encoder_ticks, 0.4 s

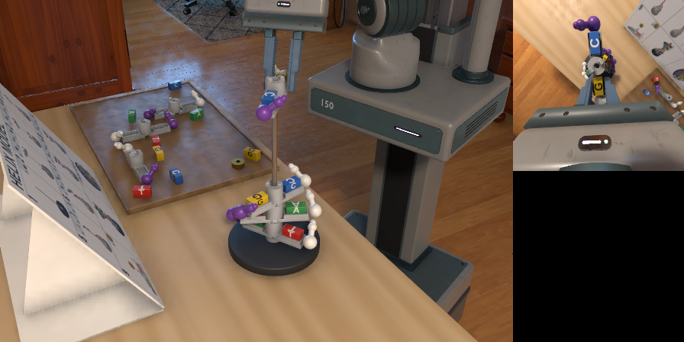R joints -66 19 -68 112 36 48 -47, 539 99 274, 30 15 -94, 47 -88 1, 22. Torso joints 490. Camera 1116 574 598, -63 -57 -54, -67 75 -1
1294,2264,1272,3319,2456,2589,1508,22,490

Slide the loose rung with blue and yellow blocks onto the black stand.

1370,2315,1354,3371,2547,2522,1423,0,489
